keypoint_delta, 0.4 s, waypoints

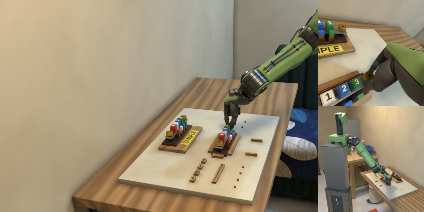R 236 601 1426, -13 99 1, -27 -4 96, 10, tips 16 29 125, 15 64 126, 6 44 65, -10 42 57. Base. Camera 1491, -2 34 94, 100 5 0

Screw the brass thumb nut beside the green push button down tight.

R484499498550502513501502493t500495500i500504500m500501500r500501500 B500500500
